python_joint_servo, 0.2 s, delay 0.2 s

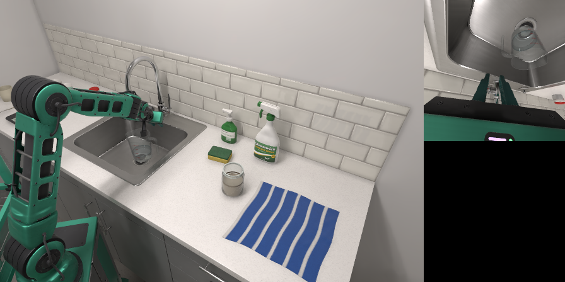R joints -47 19 4 108 -13 10 -11, 648 542 971, 22 66 -72, -93 35 4, 28. Camera 689 -616 1713, 15 78 -60, 98 -20 -2
arm.servo_j([-0.815, 0.337, 0.070, 1.890, -0.235, 0.172, -0.194])
arm.gripper.move(0.028)

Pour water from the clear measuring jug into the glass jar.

arm.servo_j([-0.869, 0.340, 0.039, 2.129, -0.189, -0.091, -0.186])
